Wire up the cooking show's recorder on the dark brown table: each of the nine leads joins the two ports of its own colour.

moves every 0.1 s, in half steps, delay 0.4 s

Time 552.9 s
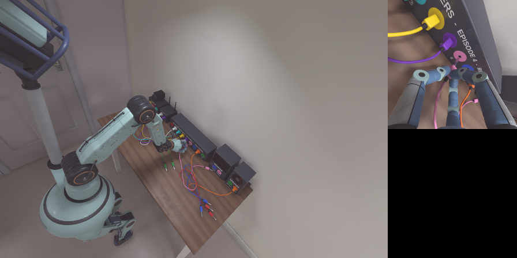C546 R534756445566556550575458448005t500487647i502502641m489509647e471640397

hold
hold
R508500506
R513500513
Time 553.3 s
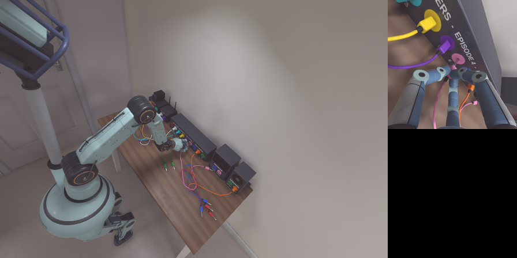C546 R536756447566556549574458448005t500487647i502502641m489509647e471640397

R516500515
R520500516
R523500519
R523500519
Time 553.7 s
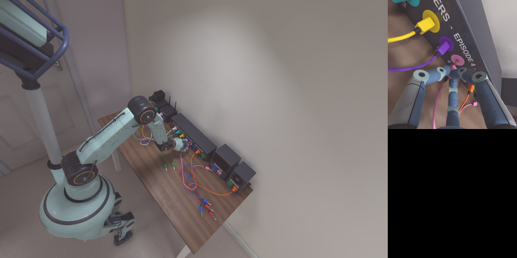C546 R537756448566556549574458448005t500487647i502502641m488509647e472641397

R521502520
R518502515
R513502511
hold
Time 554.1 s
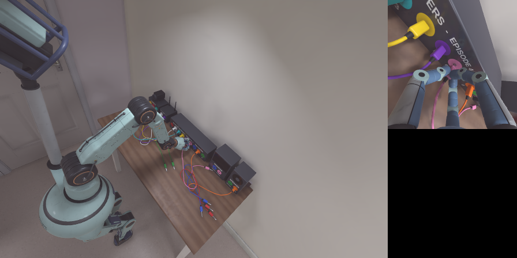C546 R540756450566557549575458448004t500487647i501502640m488508647e472642398

hold
R508502508
R505502505
R500502502
R498502498
R498502498
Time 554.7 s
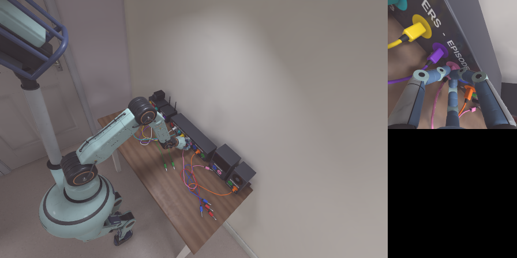C546 R541756451566557549575458448004t500487647i501502640m488508647e472642398

Ri490493493
hold
hold
R498500498t500508496i495496496m510492494
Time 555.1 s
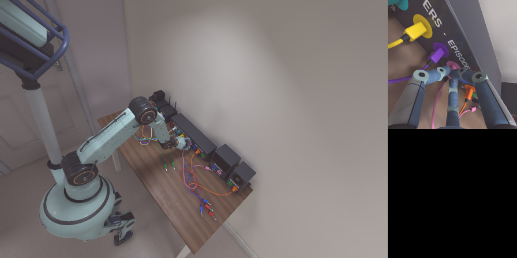C546 R541756451566556549574458448005t500487647i502502641m488509647e472642398

R498498498t500501500i499500500m501500500
R492486494500502502500t500498500i502501500m498501500
R485470489498506502500t500496499i504502500m496502499
R481450478498512502500t500491499i511506502m492503499
R486442466498520502500i513507504m493502500
R508452451499526504500i512506504m495501500
